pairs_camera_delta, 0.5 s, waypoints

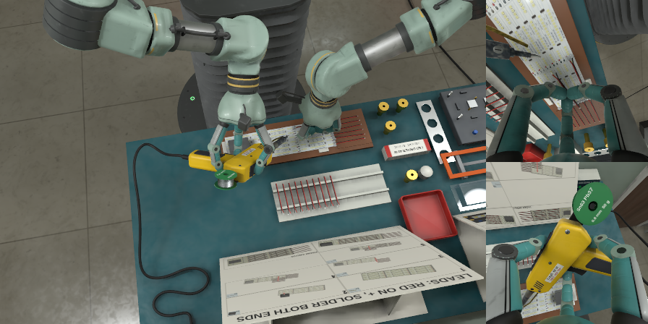R -8 3 841, -5 92 40, -89 -22 40, 63, tips 0 -42 146, 33 18 146, -34 20 146. L 175 -79 1026, 2 39 92, -25 -89 38, 0, tips 0 8 132, 7 -4 132, -7 -4 132. Base. Camera 951, -2 -38 -92

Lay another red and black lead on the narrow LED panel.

R: position x=+0 y=+0 z=-1 rotation rx=+0.4 ry=+0.1 rz=-0.1 grip=-14 thumb thumb_x=+1 thumb_y=+29 thumb_z=-9 index index_x=-29 index_y=-29 index_z=-17 middle middle_x=+16 middle_y=-11 middle_z=-6 | L: position x=-4 y=-2 z=+24 rotation rx=+0.5 ry=+1.4 rz=+3.6 thumb thumb_x=+0 thumb_y=-1 thumb_z=-1 index index_x=-4 index_y=+2 index_z=-3 middle middle_x=+3 middle_y=+2 middle_z=-3 | base forward=+0 left=+0 turn_left=+0.0
